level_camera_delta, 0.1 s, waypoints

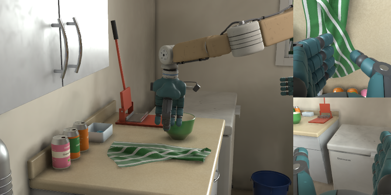R 823 484 2231, -99 13 2, 2 2 100, 156, tips 0 -96 181, 43 93 184, 14 93 184, -14 93 184, -43 93 184. L 82 453 1486, -4 100 1, -15 1 -99, 36, tips 0 32 180, 43 -29 183, 14 -29 183, -14 -29 183, -43 -29 183. Camera 1521, 0 23 97, 100 0 0

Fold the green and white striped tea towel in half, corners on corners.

R500500500500500500500 L440484476499503504500t500499500i500500500m500500500r500500500l500500500
